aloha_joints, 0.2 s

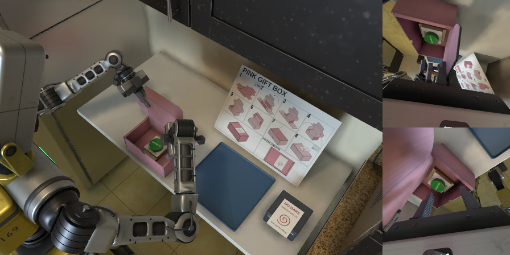R joints 45 29 -40 98 69 -97 85, 457 -94 929, 1 42 -91, -59 -73 -34, 64. L joints 50 23 -32 80 81 -88 125, 529 76 975, 4 -71 -70, 100 2 3, 3. Torso joints 432. Base. Camera 42 -587 1904, 44 40 -80, 67 -75 0
[0.873, 0.408, -0.557, 1.391, 1.414, -1.535, 2.174, 0.03, 0.791, 0.498, -0.690, 1.717, 1.212, -1.686, 1.476, 0.58, 0.432, 0.000, 0.000, 0.000]

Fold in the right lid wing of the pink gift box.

[0.873, 0.408, -0.557, 1.391, 1.413, -1.535, 2.173, 0.05, 0.695, 0.594, -0.506, 1.640, 1.427, -1.683, 1.519, 0.57, 0.432, 0.000, 0.000, 0.000]
